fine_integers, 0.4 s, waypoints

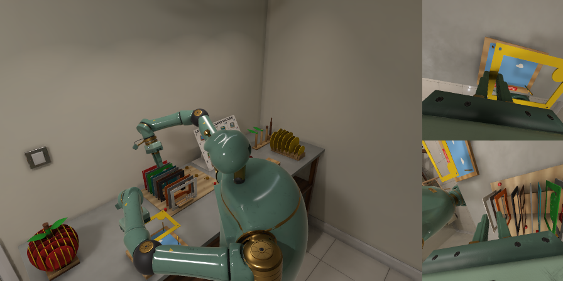R 397 -493 259, -26 33 -90, 53 -73 -43, 18. L 479 -125 136, 2 -4 -100, -80 -60 1, 17. Base. Camera 258 685 952, -10 -89 -44, -99 13 -2
39727,-49295,25903,-25887,-8401,2128,1843,47927,-12494,13622,27803,-13960,565,1691,0,0,0

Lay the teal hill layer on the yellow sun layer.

39390,-56910,23947,-28546,-9630,676,1843,48521,-11507,9816,28062,-14089,-27,12,-1,1,0
